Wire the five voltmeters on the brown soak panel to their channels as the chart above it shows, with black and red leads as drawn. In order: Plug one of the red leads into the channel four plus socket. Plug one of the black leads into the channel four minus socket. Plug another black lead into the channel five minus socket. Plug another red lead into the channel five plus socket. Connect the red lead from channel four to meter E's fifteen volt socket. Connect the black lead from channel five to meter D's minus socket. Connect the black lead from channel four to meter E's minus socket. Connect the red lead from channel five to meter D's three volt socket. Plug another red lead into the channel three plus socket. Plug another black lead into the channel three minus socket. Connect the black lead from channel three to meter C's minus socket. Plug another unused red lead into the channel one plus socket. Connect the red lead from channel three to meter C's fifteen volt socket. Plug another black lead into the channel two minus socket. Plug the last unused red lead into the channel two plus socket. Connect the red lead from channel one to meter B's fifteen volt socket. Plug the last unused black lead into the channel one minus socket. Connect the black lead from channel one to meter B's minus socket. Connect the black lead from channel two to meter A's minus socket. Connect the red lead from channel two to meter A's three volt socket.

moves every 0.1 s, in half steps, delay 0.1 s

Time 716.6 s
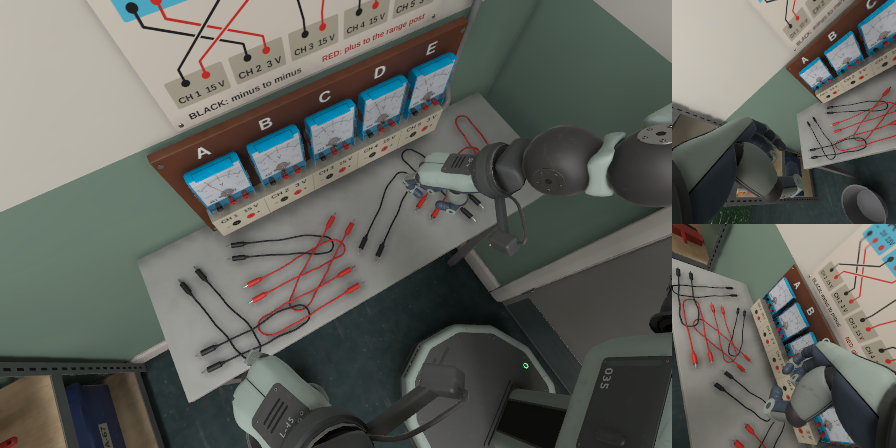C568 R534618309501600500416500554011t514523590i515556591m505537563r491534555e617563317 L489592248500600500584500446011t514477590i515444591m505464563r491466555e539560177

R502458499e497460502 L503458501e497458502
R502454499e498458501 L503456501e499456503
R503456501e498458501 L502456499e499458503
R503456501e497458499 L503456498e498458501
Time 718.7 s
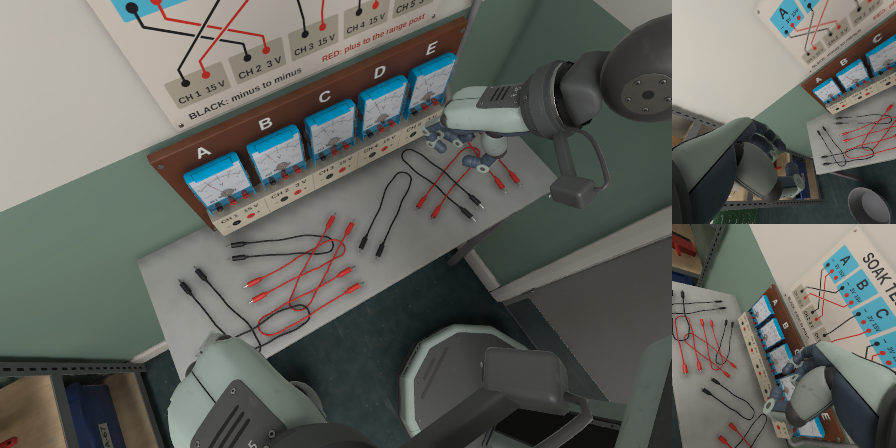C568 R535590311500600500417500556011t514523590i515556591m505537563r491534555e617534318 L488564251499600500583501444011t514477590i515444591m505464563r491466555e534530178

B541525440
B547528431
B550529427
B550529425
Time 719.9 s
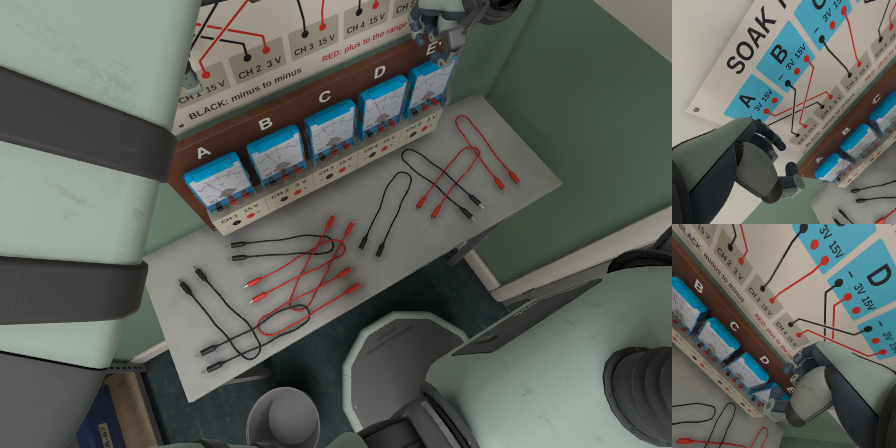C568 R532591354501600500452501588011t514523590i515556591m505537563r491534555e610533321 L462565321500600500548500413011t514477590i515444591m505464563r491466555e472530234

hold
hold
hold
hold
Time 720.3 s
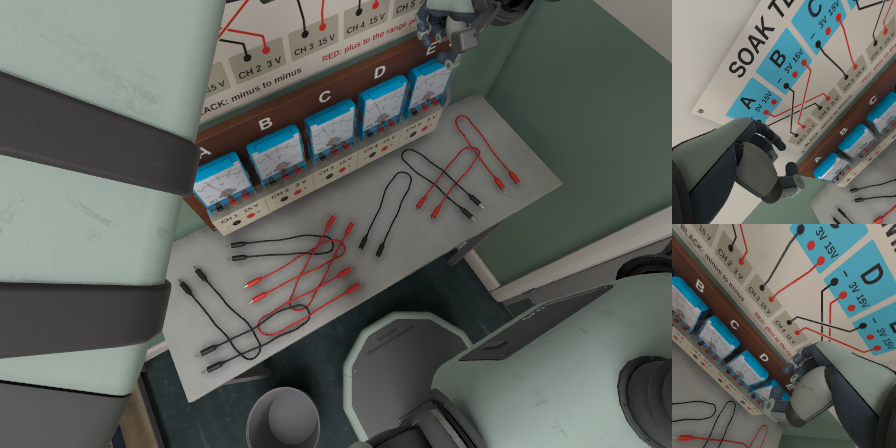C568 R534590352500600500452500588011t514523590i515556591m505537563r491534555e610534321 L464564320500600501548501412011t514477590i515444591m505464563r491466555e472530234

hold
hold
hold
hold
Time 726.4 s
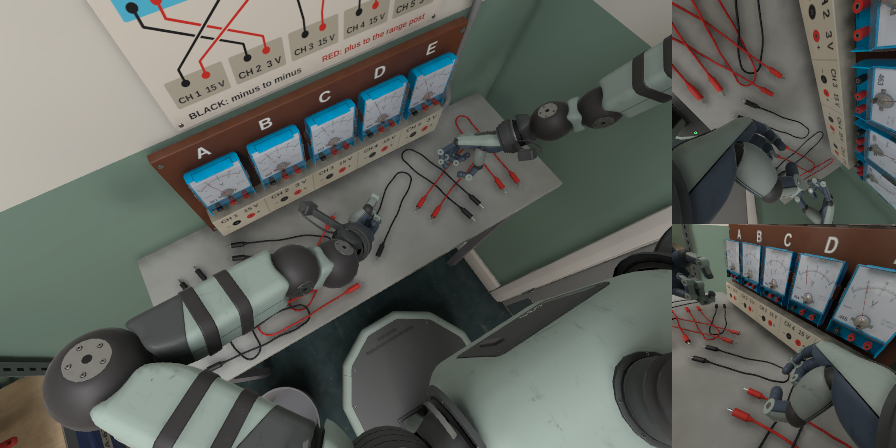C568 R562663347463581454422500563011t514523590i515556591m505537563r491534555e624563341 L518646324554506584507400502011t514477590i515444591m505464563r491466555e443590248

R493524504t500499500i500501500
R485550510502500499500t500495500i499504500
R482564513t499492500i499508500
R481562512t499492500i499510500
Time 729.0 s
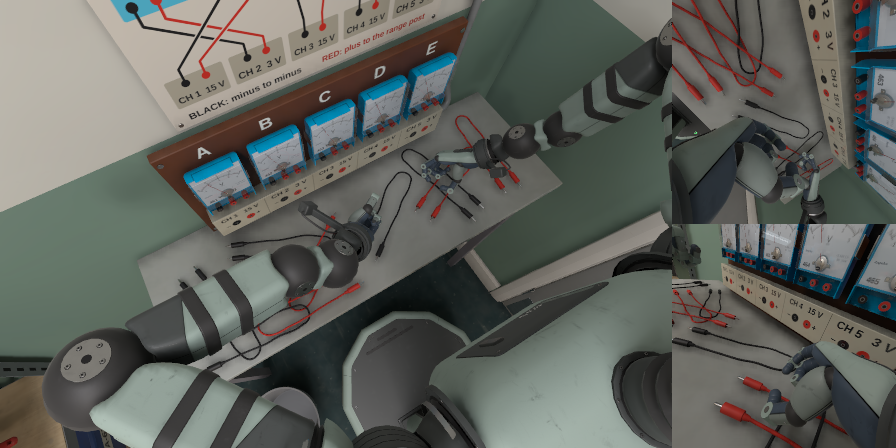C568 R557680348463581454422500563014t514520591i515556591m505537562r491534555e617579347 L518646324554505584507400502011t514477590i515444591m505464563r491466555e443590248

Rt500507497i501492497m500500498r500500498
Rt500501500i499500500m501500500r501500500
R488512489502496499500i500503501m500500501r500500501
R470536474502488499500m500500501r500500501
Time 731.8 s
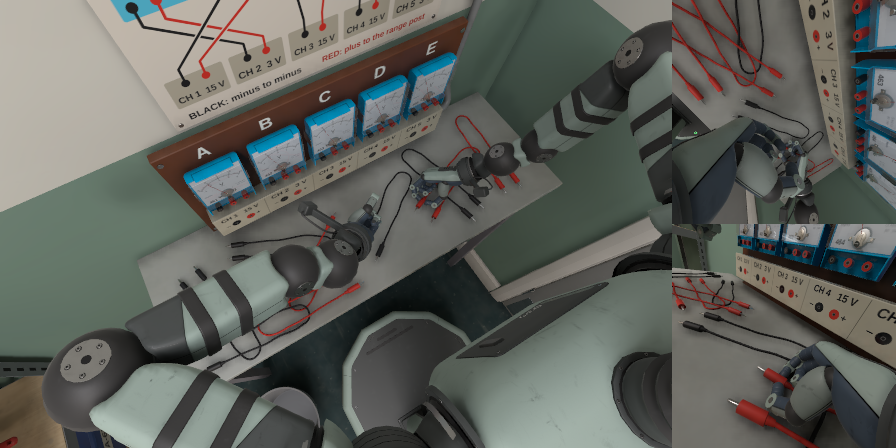C568 R551690342467582453418499557002t515527590i516548591m505536560r491534554e610589348 L518646324554505584507400502011t514477590i515444591m505464563r491466555e443590248

Rt500506498r500500498
Rm500500497r500500498
Rr500500498
hold
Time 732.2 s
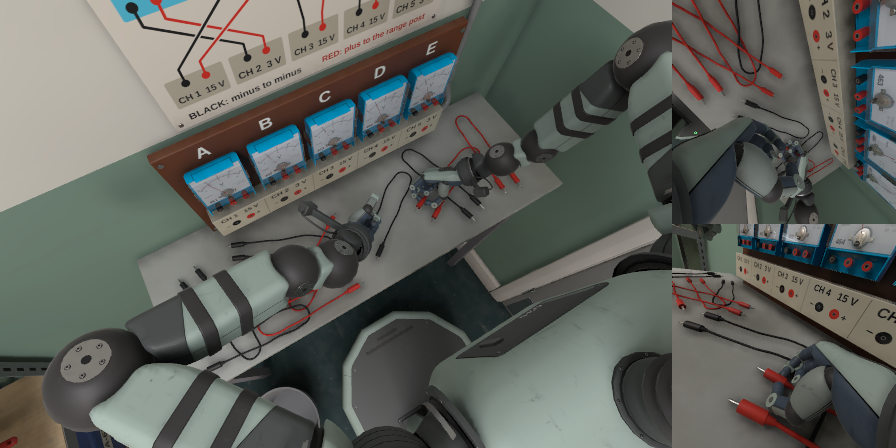C568 R551690342467582453418499557002t515528590i516548591m505537557r491534552e610589348 L518646324554505584507400502011t514477590i515444591m505464563r491466555e443590248

R501494497497502499500t501510496i502490495m500500498r500500498
R499476498493508500500t502516492i503485491
R498464501485518502500t502515492m500500498r500501498
R497462502475530502500t502510495i500490494m500501498r500501498
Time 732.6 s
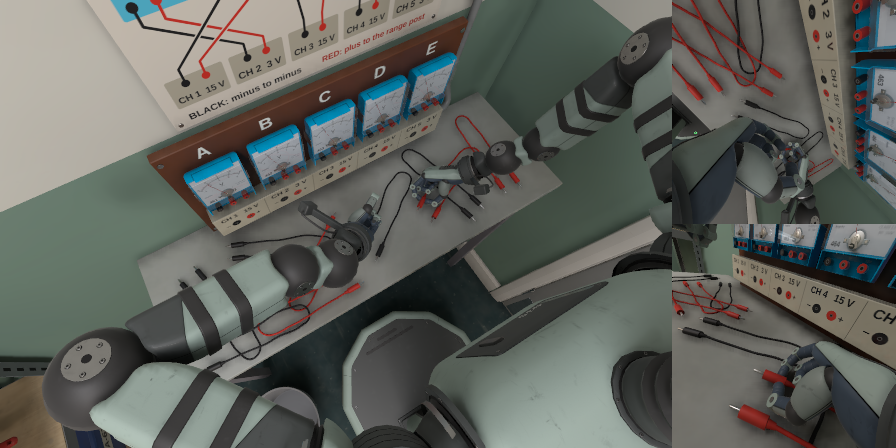C568 R551688342465580452420502561001t514528590i517547592m505537555r491534550e611587348 L518646324554506584507400502011t514477590i515444591m505464563r491466555e443590248

R495470503468538501500t502507497i501492496r500501498
R493478504468542501500r500501498
R492482505468542501500t501508497
R492484503466542502500
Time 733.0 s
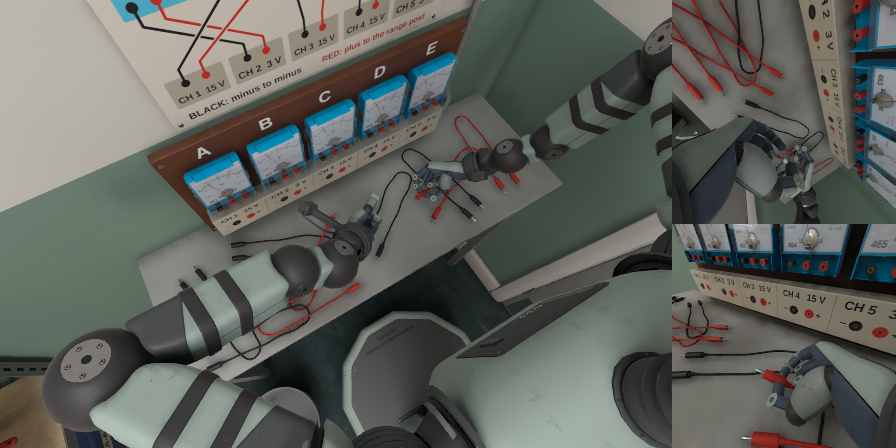C568 R549682343450568447440516578002t514528590i516547592m505538553r491536547e616584348 L518646324554505584507400502011t514477590i515444591m505464563r491466555e443590248

R492486503466540502500
R493488504469540503500
R493490504468542501500
R492490503468542501500
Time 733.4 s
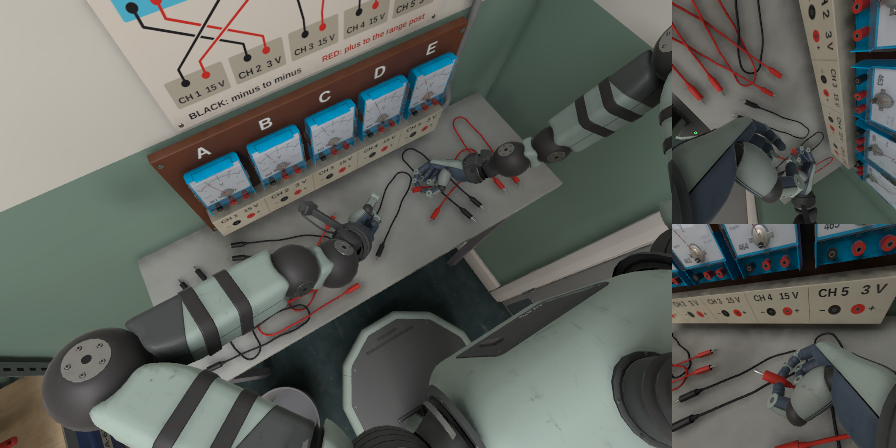C568 R547679345433555450465536587002t514528590i517547592m505538553r491536547e620584347 L518646324554505584507400502011t514477590i515444591m505464563r491466555e443590248

R492492503468540501500
R492492505468542501500
R492492505466542502500
R489492505466542502500
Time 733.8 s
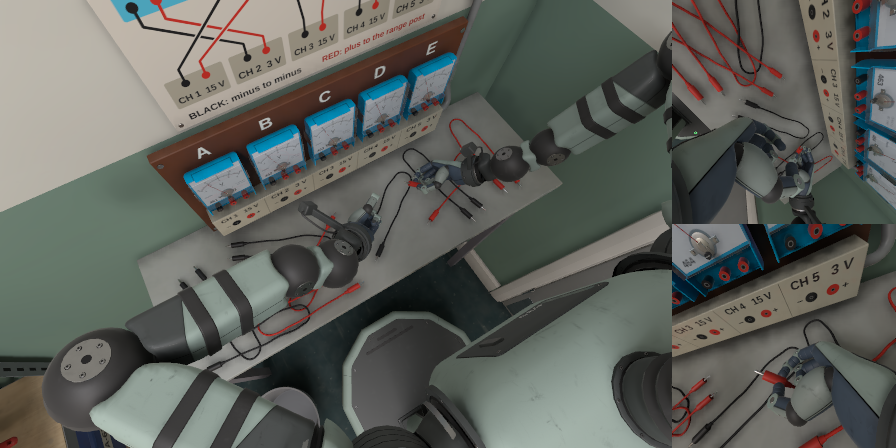C568 R545677346418543461491556582002t514528590i517547592m505538553r491536547e621584347 L518646324554505584507400502011t514477590i515444591m505464563r491466555e443590248

R489492505468542501500
R487492506468540501500
R488494507468542501500
R486494509466542502500
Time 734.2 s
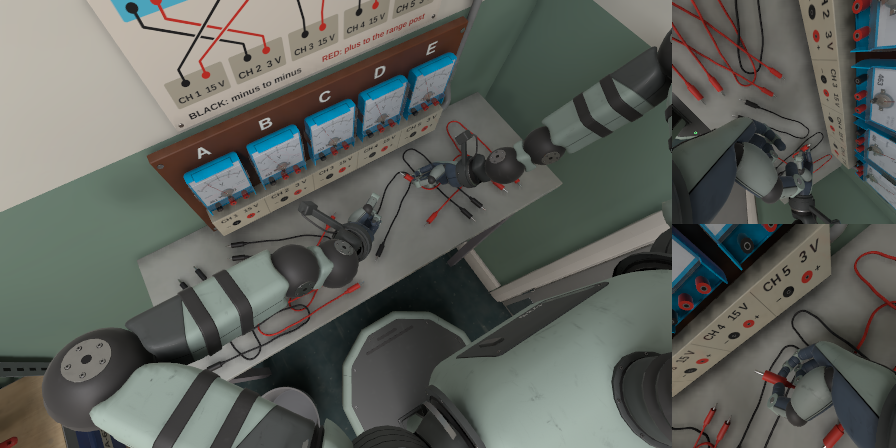C568 R542675348409534478512574566002t514528590i517547592m505538553r491536547e620582347 L518646324554505584507400502011t514477590i515444591m505464563r491466555e443590248

R486494511466542502500
R482496513468542501500
R480496520468542501500
R473498529466542502500
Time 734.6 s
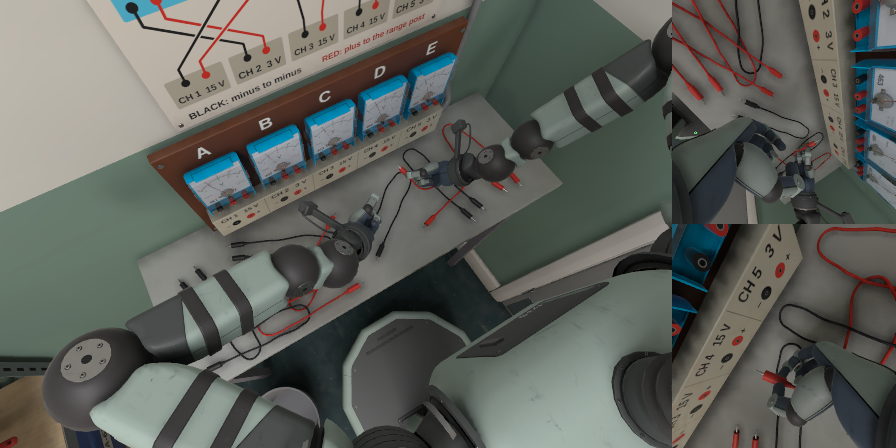C568 R538675352405530500528587541002t514528590i517547592m505538553r491536547e617581347 L518646324554505584507400502011t514477590i515444591m505464563r491466555e443590248

R472498534472534501500
R475500532484520501500
R484500524493510500500
hold
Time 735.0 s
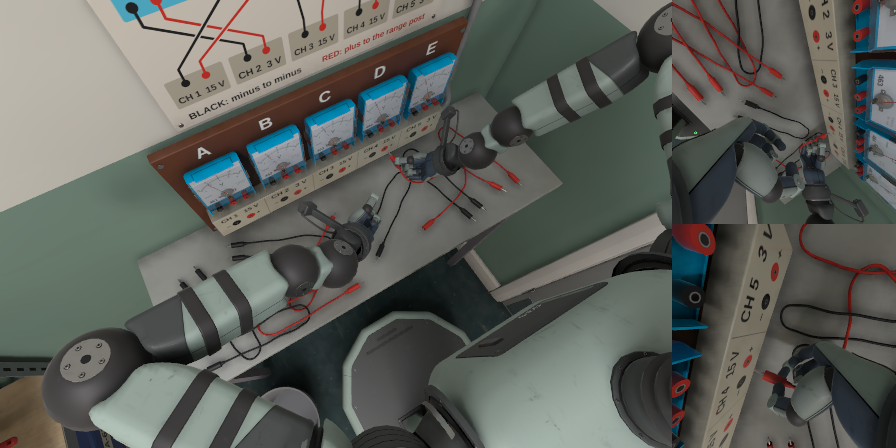C568 R533675360406530514533592520002t514528590i517547592m505538553r491536547e611579347 L518646324554505584507400502011t514477590i515444591m505464563r491466555e443590248

hold
R501498497
hold
R499502503
R498510508
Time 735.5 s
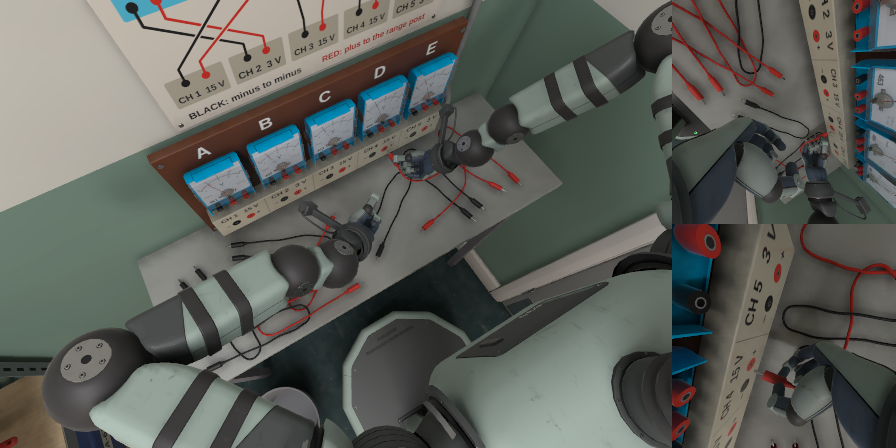C568 R532675360406531515533592519002t514528590i517547592m505538553r491536547e610579348 L518646324554505584507400502011t514477590i515444591m505464563r491466555e443590248

R496512509
R497508507
hold
hold
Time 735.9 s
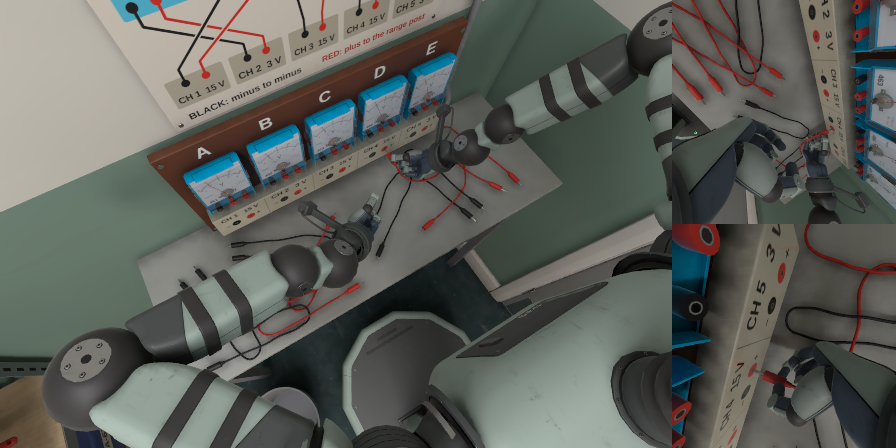C568 R532677362406531515533592519002t514528590i517547592m505538553r491536547e609581348 L518646324554505584507400502011t514477590i515444591m505464563r491466555e443590248

hold
R500500500
hold
R498500504
R496498505
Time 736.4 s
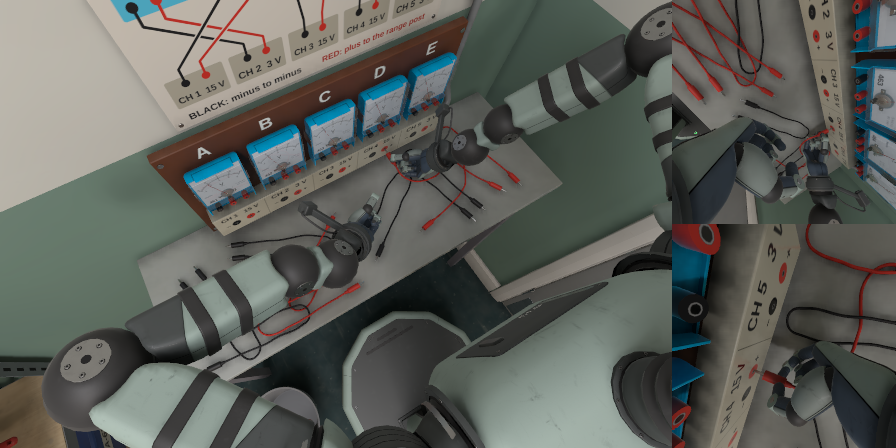C568 R532677363406531515533592519002t514528590i517547592m505538553r491536547e608581348 L518646324554505584507400502011t514477590i515444591m505464563r491466555e443590248

R497498507502500496500
R497496507505500492500
R494494509499500503500t503511495i501490494
R492492510494500513500t503512494i501488493
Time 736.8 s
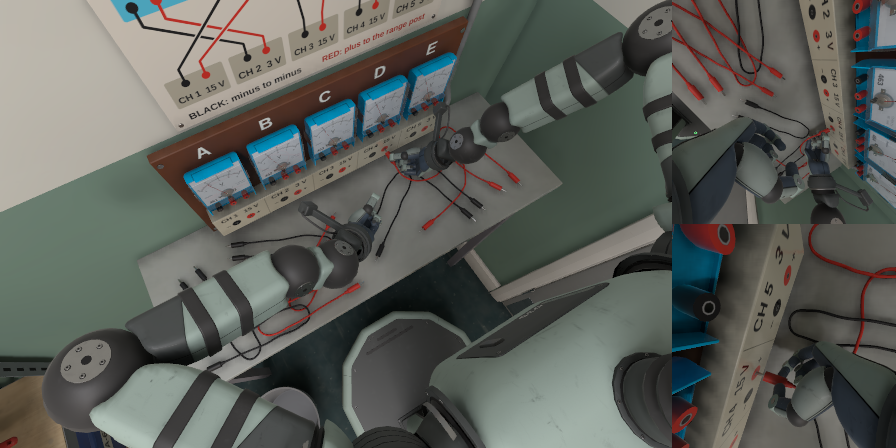C568 R531677364407533515536591520001t513528590i517547592m505538553r491536547e607581348 L518646324554505584507400502011t514477590i515444591m505464563r491466555e443590248

R496494509494500513500t504514493i502487492
Rt504515492i503485491
Rt504517491i503484489
Rt505518490i504483488
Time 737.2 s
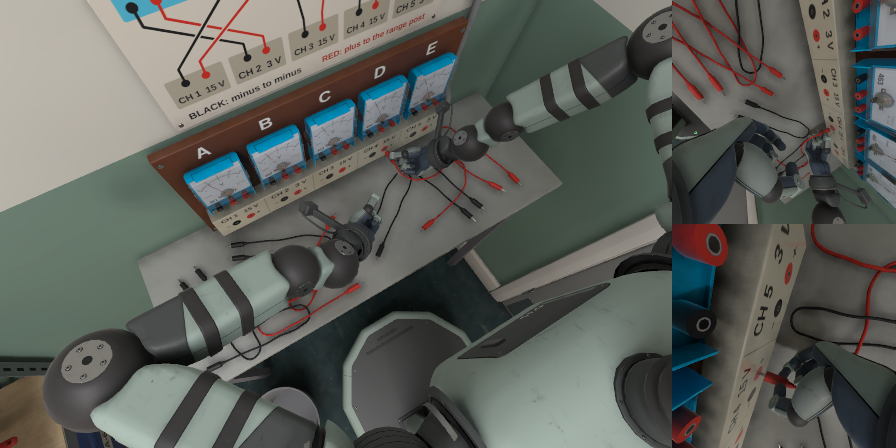C568 R531677364405528513530594516001t512529590i516547592m505538553r491536547e609582348 L518646324554505584507400502011t514477590i515444591m505464563r491466555e443590248

hold
hold
hold
R493492511497500507500
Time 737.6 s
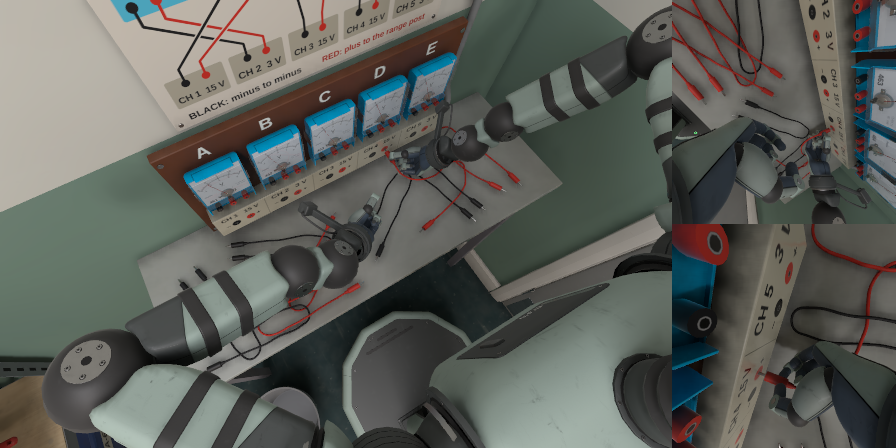C568 R531677364405528513530594516001t512529590i515547592m505538553r491536547e609582348 L518646324554505584507400502011t514477590i515444591m505464563r491466555e443590248

R489490516496500509500
R488488522503502501500
R488488522510502486500
R485486526517502478500
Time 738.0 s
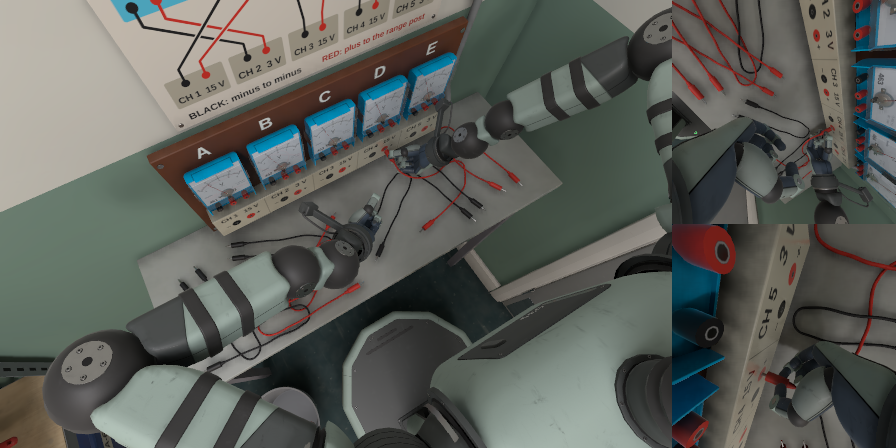C568 R530676365405528513529594515001t511529590i515547592m505538553r491536547e610583348 L518646324554505584507400502011t514477590i515444591m505464563r491466555e443590248

R484486527516500480500
R484488527507500496500
R484490527497502514500
R487490525496502517500
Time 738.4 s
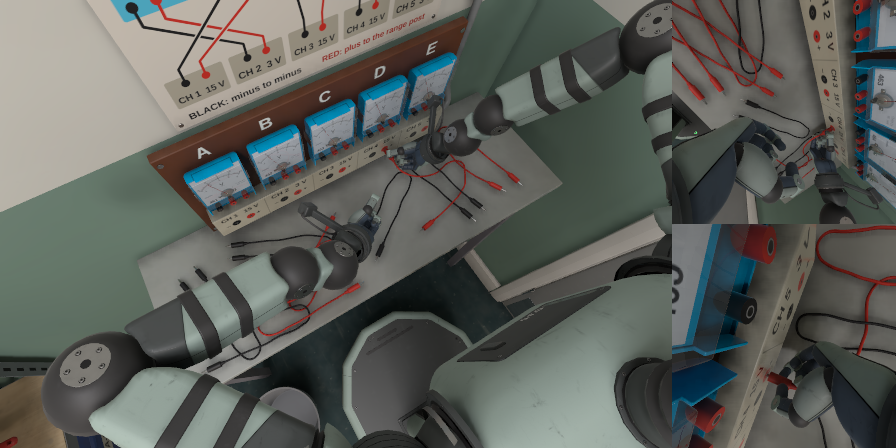C568 R529676367408536514538590520000t510530589i515548592m505538553r491536547e604579347 L518646324554505584507400502011t514477590i515444591m505464563r491466555e443590248

hold
hold
hold
R495494510t506515493i503484490r500500501
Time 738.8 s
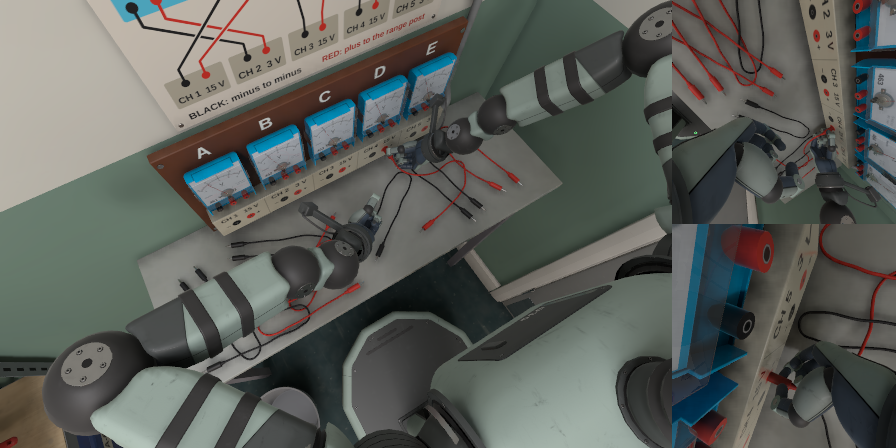C568 R529676367406532513534592518000t510529589i515548592m505538553r491536547e606581348 L518646324554505584507400502011t514477590i515444591m505464563r491466555e443590248

R498496501t506508497i502493495m500499504r500499504 L497500499
R501498497t504499500i500503498m500500505r500498506 L496500498
R502498496t504496501i499506499m500498507r500499505 L496500493
R504498495t503496501i498507500m500500506r500499506 L497500492
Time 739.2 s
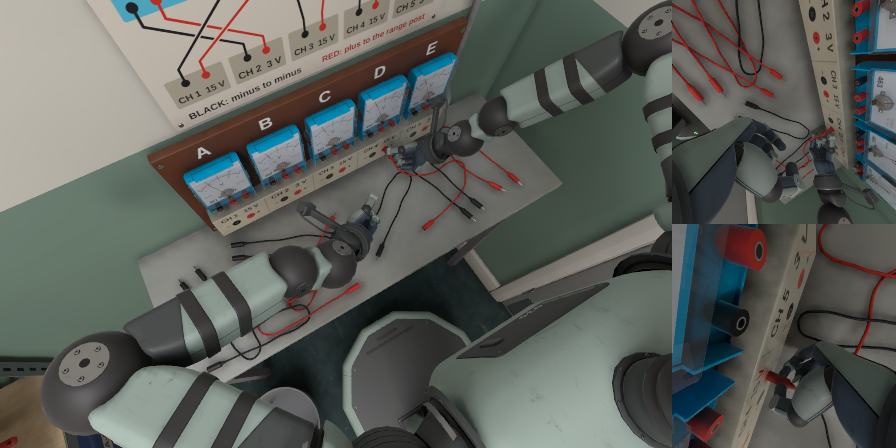C568 R529676367406531514533593519003t513528590i516549591m505537557r491534551e607581348 L517646324553505584507400502011t514477590i515444591m505464563r491466555e443590248

R507498493t502496501r500500506 L497500492
R516494492t501498501i500501501 L496500493
R529490489t500498500i500501500 L495500492
R543486485i500501500r501500500
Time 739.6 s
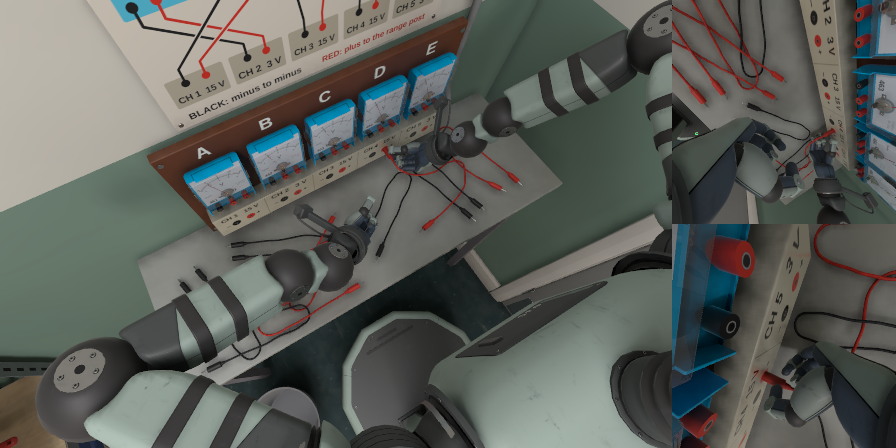C568 R531675366406531514533593519009t515524591i515555592m505537562r491534557e608580348 L516647323554505584507400502011t514477590i515444591m505464563r491466555e442591246

R554484480502498499500r500500498 L500500496
R558486475504486495500t499499500
R554490473508472490500
R544494479513458487500
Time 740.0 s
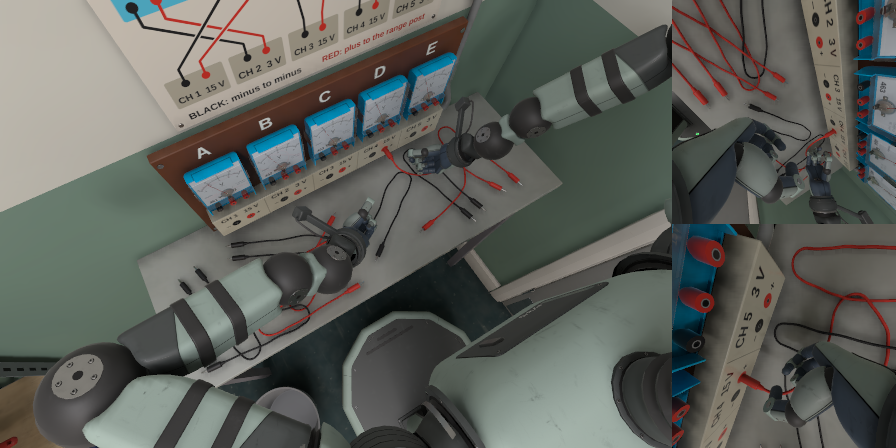C568 R542673361406533509534591523011t514523590i515556591m505537562r491534556e618577346 L516647322554505584507400502011t514477590i515444591m505464563r491466555e442591245

R533496489515450486500
R525496494515448486500e506482494
R520496494515446486500
R520496494513446487500
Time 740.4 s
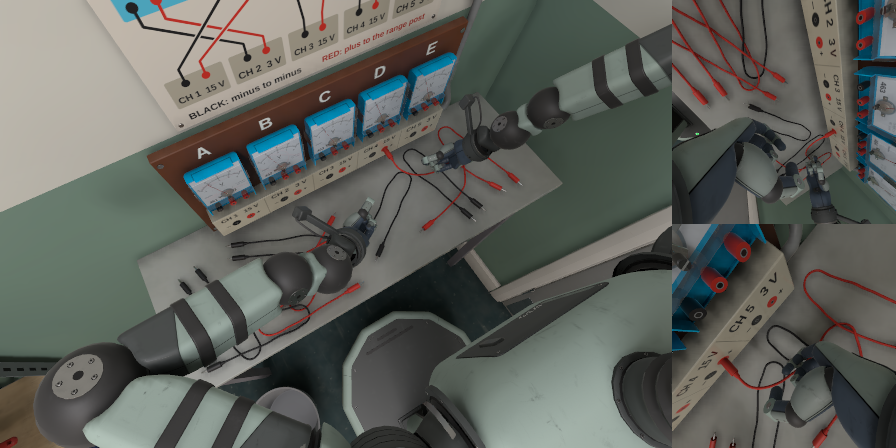C568 R549672358412543480531585543011t514523590i515556591m505537562r491534556e622573344 L516647322554505584507400502011t514477590i515444591m505464563r491466555e442591245

R518498495514446489500 L501498497
R517498497514446491500
R517498497512444493500
R517498497510444494500
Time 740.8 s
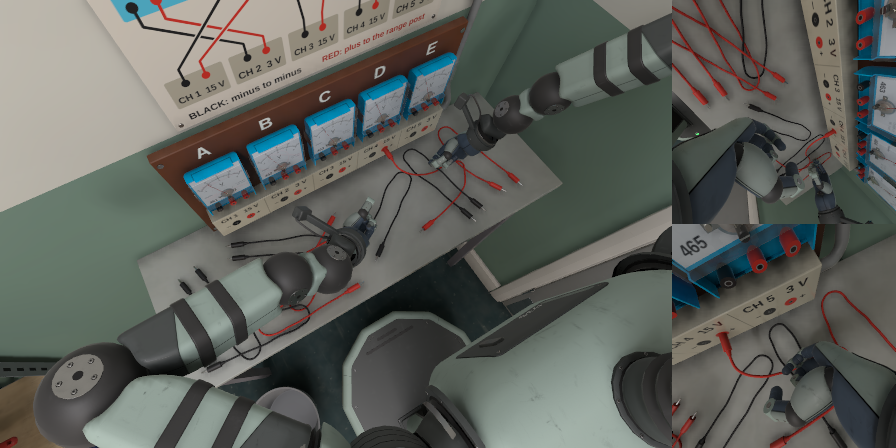C568 R554672357429552452516578561011t514523590i515556591m505537562r491534556e620569344 L516647322554505584507400502011t514477590i515444591m505464563r491466555e442591245

R514498496510444496500
R514500496511444498500
R514500496509444499500
R514502496507444500500
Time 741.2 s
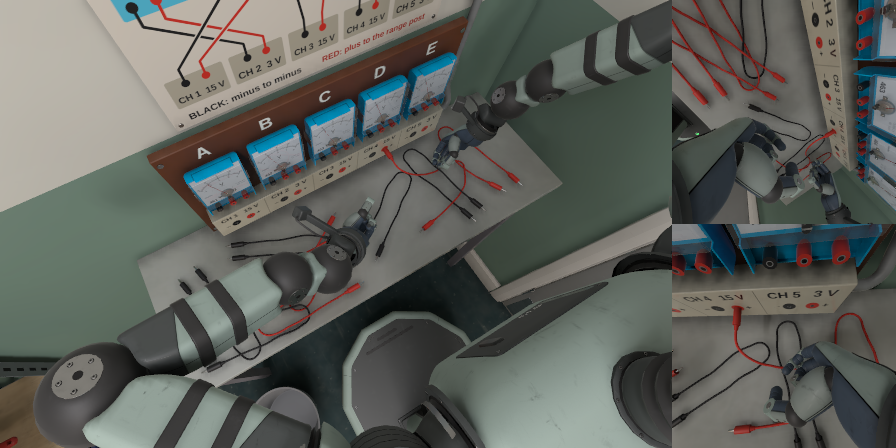C568 R558672356455558432491573568011t514523590i515556591m505537562r491534556e614567344 L516647322554505584507400502011t514477590i515444591m505464563r491466555e442591245

R513500494507444503500
R513502494506444506500
R512502493504444507500
R512502493504444510500
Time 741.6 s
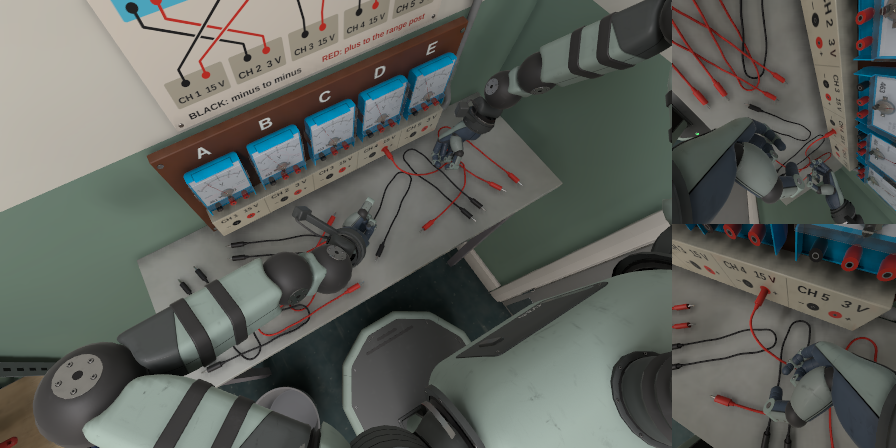C568 R561673355483560422462569561011t514523590i515556591m505537562r491534556e608567345 L516647322554505584507400502011t514477590i515444591m505464563r491466555e442591245

R513502494504444510500
R515502493503444512500
R514502491501446513500
R514502491499446517500
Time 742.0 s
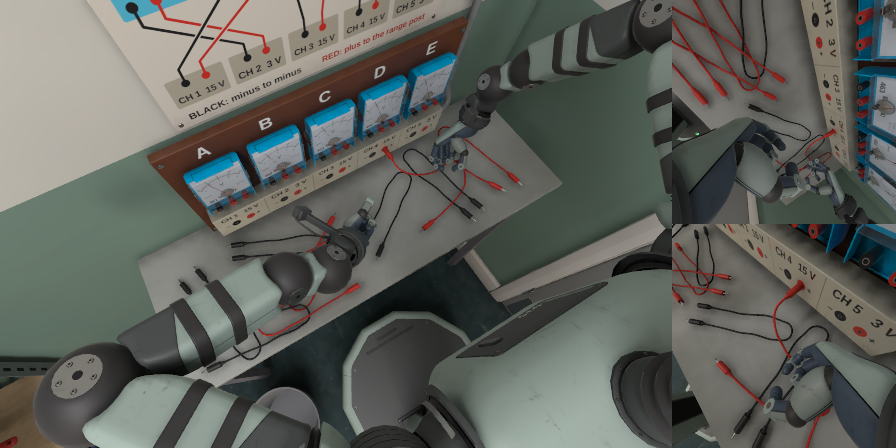C568 R565674354511562422435564541011t514523590i515556591m505537562r491534556e601570345 L516647322554505584507400502011t514477590i515444591m505464563r491466555e442591245

R515502493500446519500
R516502492498448520500
R515502490497448521500
R515504490496450524500
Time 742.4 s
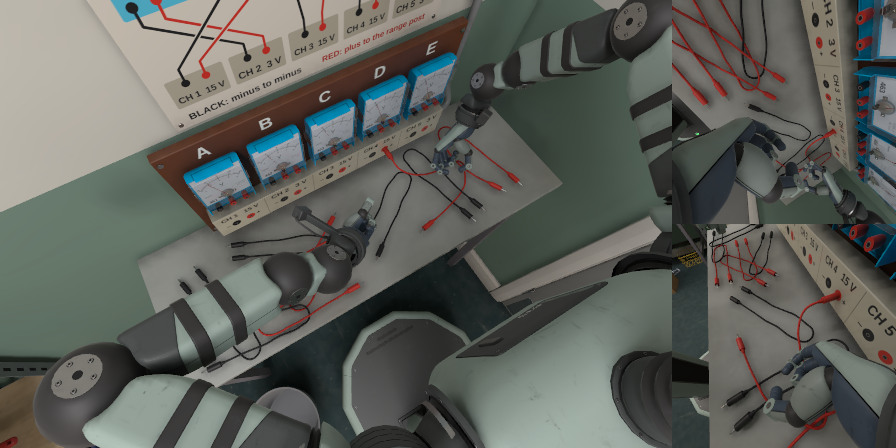C568 R568674353532564430417554512011t514523590i515556591m505537562r491534556e597573346 L516647322554505584507400502011t514477590i515444591m505464563r491466555e442591245

R515504490497450525500
R518504491497452528500
R518504491495452529500
R518504491494454532500
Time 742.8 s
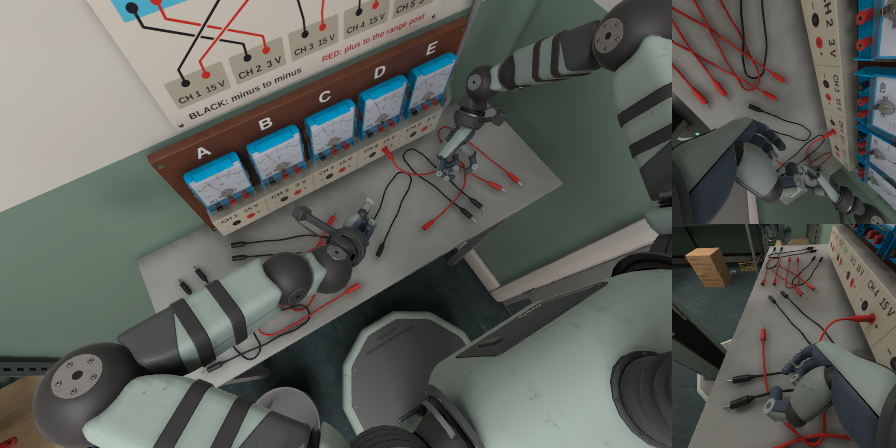C568 R572676351542569442410537478011t514523590i515556591m505537562r491534556e595578347 L516647322554505584507400502011t514477590i515444591m505464563r491466555e442591245

R520506490492454533500
R522508491492456536500
R522512491492460536500
R519516488495470529500
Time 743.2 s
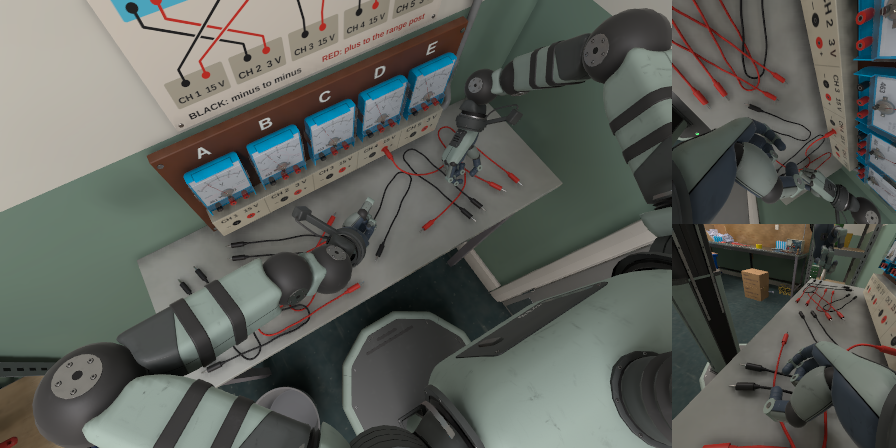C568 R576678350541577452416512448011t514523590i515556591m505537562r491534556e596584348 L516647322554505584507400502011t514477590i515444591m505464563r491466555e442591245

R518518487497478521500
R511510491497490511500
hold
R501498497500500500500
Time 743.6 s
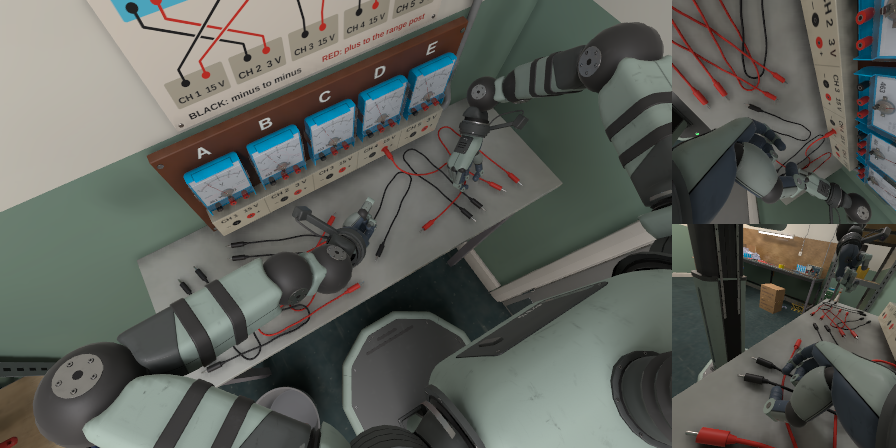C568 R578681349537581455423500437011t514523590i515556591m505537562r491534556e598589348 L516647322554505584507400502011t514477590i515444591m505464563r491466555e442591245

hold
Rt500498500i499502500
R502500496502496499500t500495500i499505500
R506500494504492495500t499492500i499509500
R505500492504490495500t499490501i499510500
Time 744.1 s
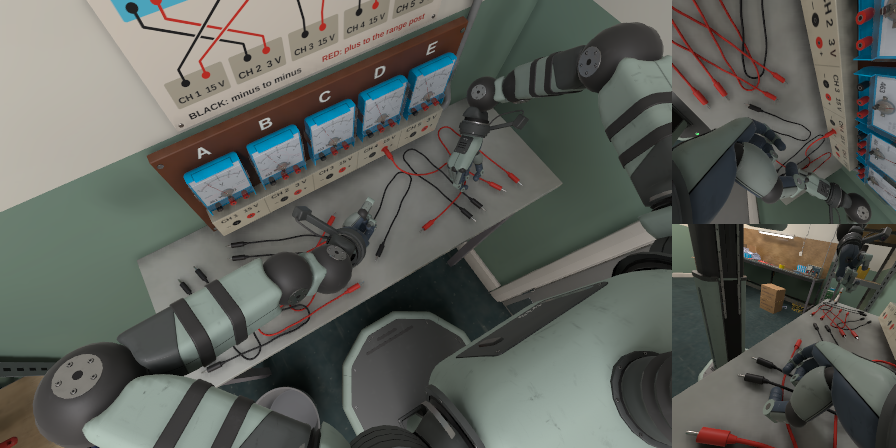C568 R579681349538581455423500436014t514521590i514558591m505537562r491534556e597589348 L516647322554505584507400502011t514477590i515444591m505464563r491466555e442591245

R505500492505490497500t499490502i499511502
R507502493505490497500t499489506i499509505
R507502493504490495500t500490508i500509508
R507500493504490495500t500493506
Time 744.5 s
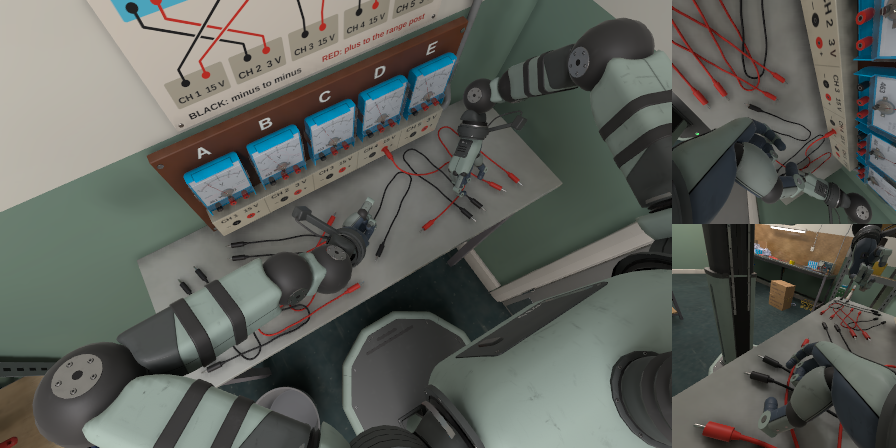C568 R580681348543581461428505430033t513509593i513571594m505537562r491534556e592587347 L516647322554505584507400502011t514477590i515444591m505464563r491466555e442591245

R507500493505490497500i500504504
R505500492505492497500
R506500494504492495500t500499501
R507502493504490495500
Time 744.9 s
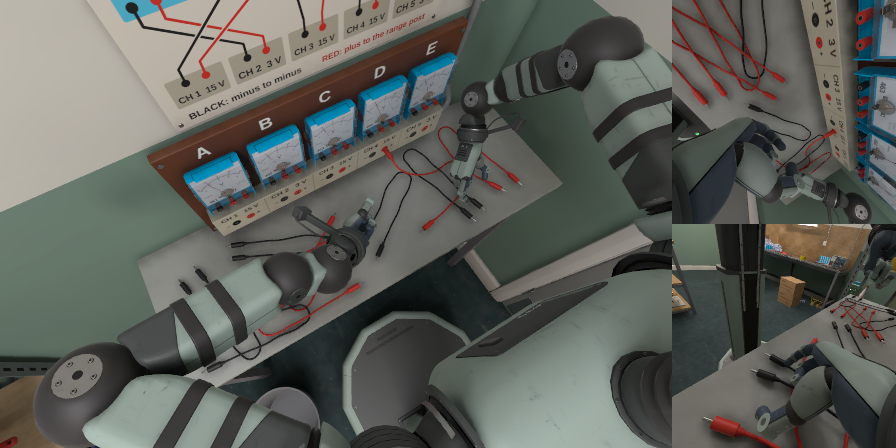C568 R581682347548581467433509426043t513502599i513578601m505537562r491534556e587585346 L516647322554505584507400502011t514477590i515444591m505464563r491466555e442591245

R507502493505490497500
R507500493505490497500
R507500493504490495500
R507502493506490494500
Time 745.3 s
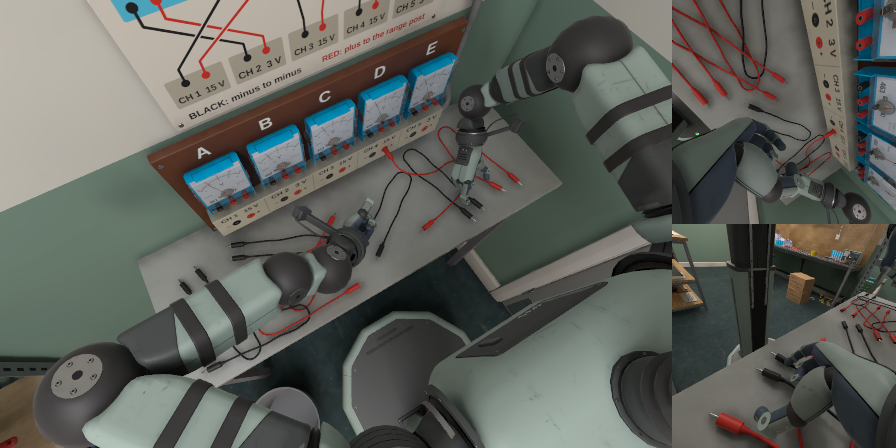C568 R583682346553580473439513422044t513501600i513578601m505537562r491534556e582584344 L516647322554505584507400502011t514477590i515444591m505464563r491466555e442591245

R507504493504492495500
R504512495503494498500
R502522496
R501520497
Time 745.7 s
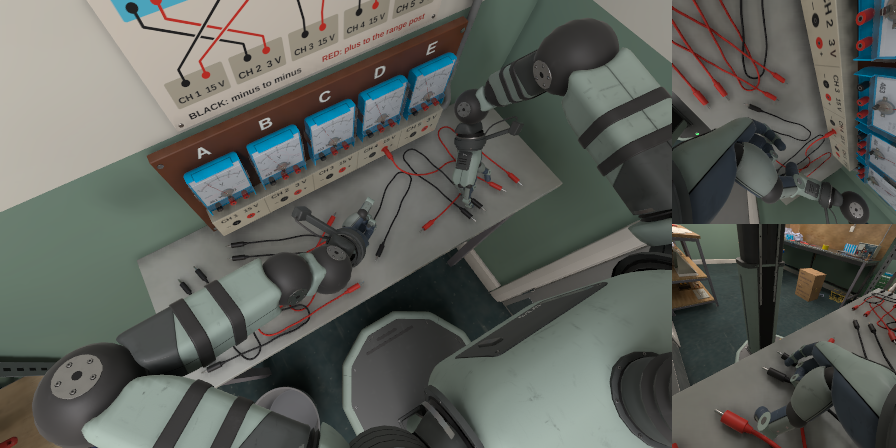C568 R584683345557579478444518419044t513501600i513578601m505537562r491534556e577584343 L516647322554505584507400502011t514477590i515444591m505464563r491466555e442591245

R500512496498500501500
R495506489492500505500
R491510482486500511500
R489510479482500513500
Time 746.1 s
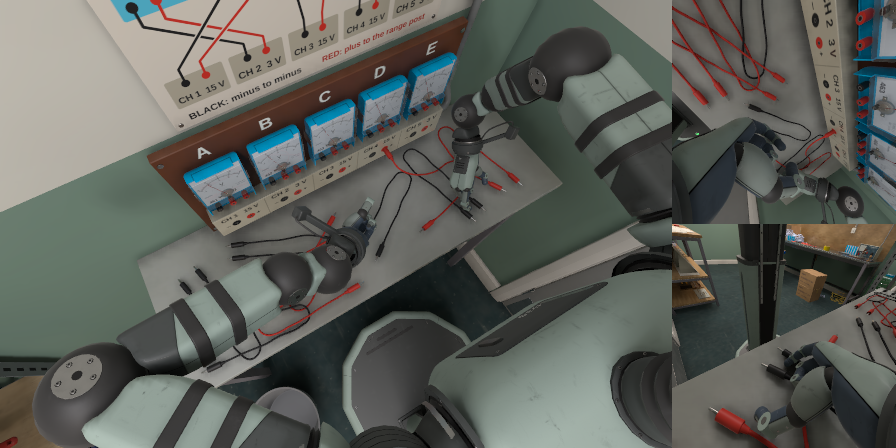C568 R583686345556580477445515418043t513501600i513577601m505537562r491534556e578587343 L516647322554505584507400502011t514477590i515444591m505464563r491466555e442591245

R489508479482500513500
R493506485488500507500
Ri499504500
Ri498504499
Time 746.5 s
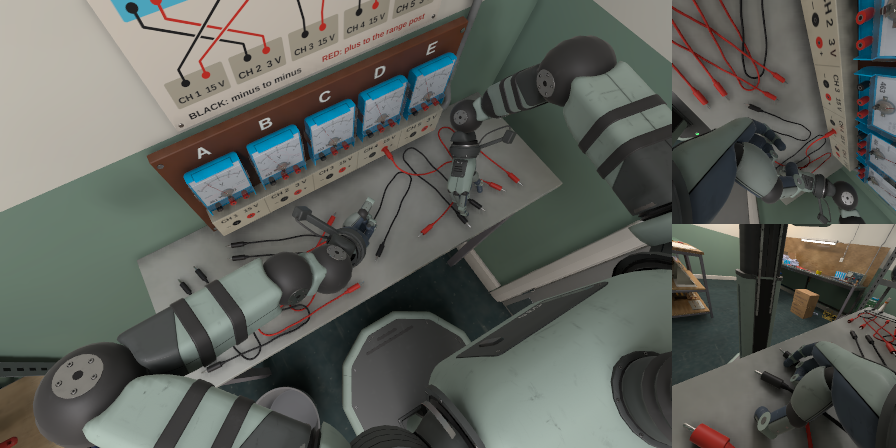C568 R581688341549581467444501417043t513501600i513576601m505537562r491534556e584592345 L516647322554506584507400502011t514477590i515444591m505464563r491466555e442591245

Rt499502498i499501498
Rt499506494i499496494
Rt499509491i500492491
Rt500510493i500490493
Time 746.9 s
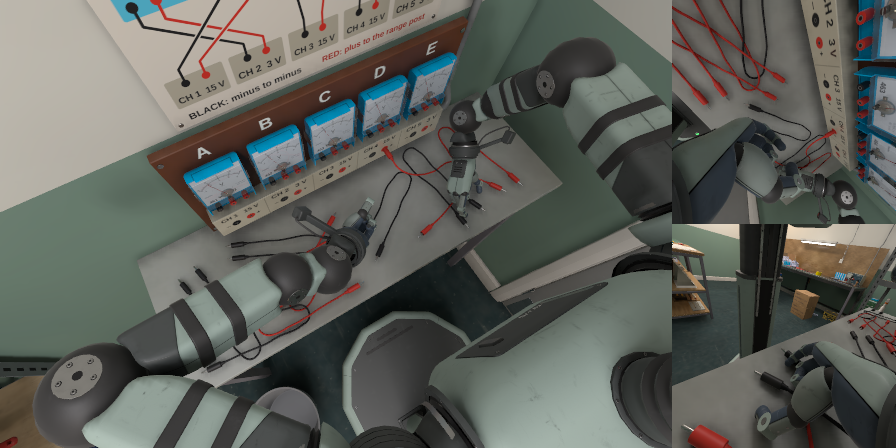C568 R581688341549581467444500417041t513503598i513576598m505537562r491534556e584592345 L516647322554505584507400502011t514477590i515444591m505464563r491466555e442591245

Rt501510496i501490497
R501498497t501510498i501490499
Rt501509500i501494500
Rt500506499i501494498m500500499r500500499
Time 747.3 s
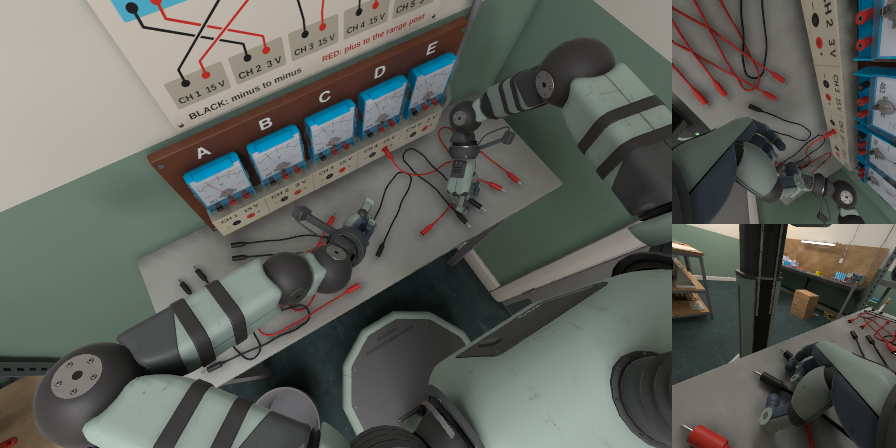C568 R581688341549581467444501417022t513515591i513563592m505537562r491534556e584592345 L516647322554505584507400502011t514477590i515444591m505464563r491466555e442591245

Rt499496500i500499500m500500501r500499500
Rt500497500i500497500
Rt501500500m500500501
Rt501503500
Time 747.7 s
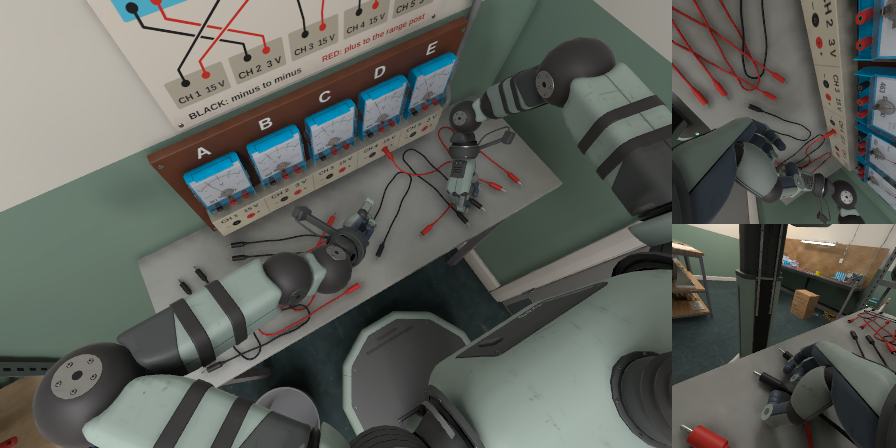C568 R581688341549581467444501417018t513517591i514558591m505537563r491533556e584592345 L516647322554505584507400502011t514477590i515444591m505464563r491466555e442591245

Rt501505500r500501500
Rt500505498i501495498m500500499r500501499
Rt501510496i502489495m500500497r500500498
Rt500501500i500501500m499500500r501500500
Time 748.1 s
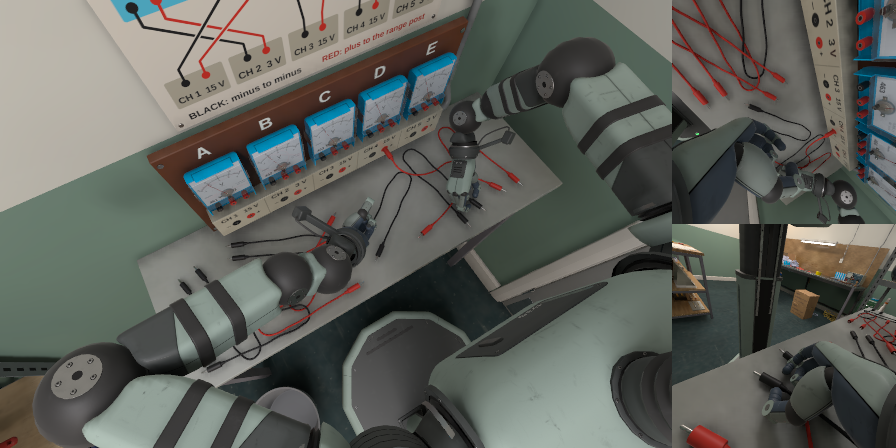C568 R581688341549581467444501417012t514522590i514556591m505537563r491534555e584592345 L516647322554505584507400502011t514477590i515444591m505464563r491466555e442591245

Ri499505502m500500501r500500501
R507506496
R511512495
R510516496
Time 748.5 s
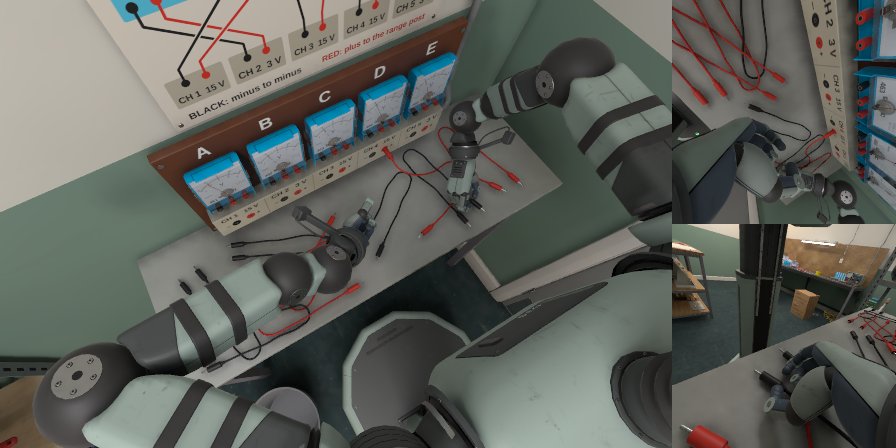C568 R581688341549581467444501417010t514524590i514556591m505537562r492534555e584593345 L516647322554505584507400502011t514477590i515444591m505464563r491466555e442591245

R506514498
hold
R505510497r501500500
hold
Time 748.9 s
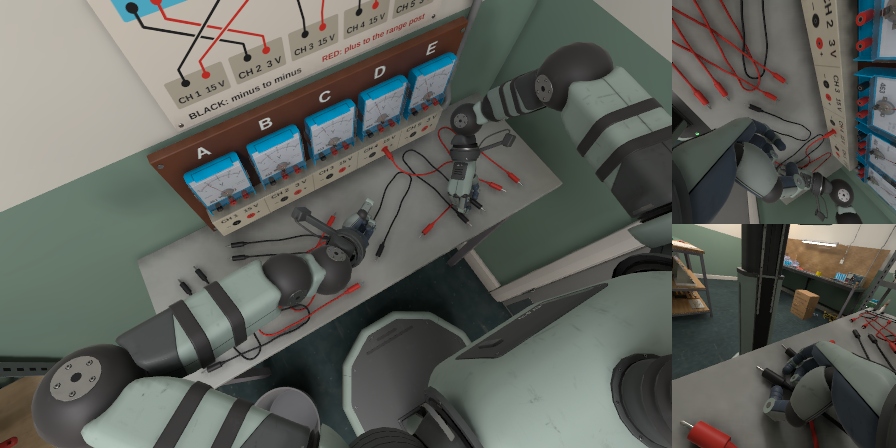C568 R582690341548582468444500417011t514523590i514557591m506537562r491534555e584594345 L515647322554505584507400502011t514477590i515444591m505464563r491466555e442591245

hold
R506510498500502496500
Rt500499501
R508508497i500500501
